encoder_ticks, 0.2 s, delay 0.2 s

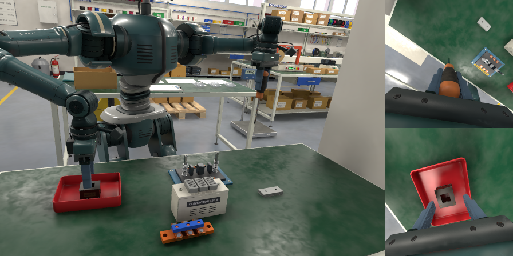R joints 73 83 -101 124 -109 68 -19, 318 -350 70, 2 1 -100, 90 -43 2, 66. L joints 95 57 -78 111 -82 104 58, 417 256 300, 0 0 -100, 6 -100 0, 29. Torso joints 457. Base. Camera 960 -567 470, -69 63 -35, 65 75 8
2879,2994,903,3464,809,2818,1832,66,3129,2702,1159,3307,1118,3234,2707,29,457,0,0,2048

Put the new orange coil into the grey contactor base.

2895,2922,954,3276,886,2801,1745,66,3130,2702,1159,3306,1118,3234,2707,1,457,0,0,2048
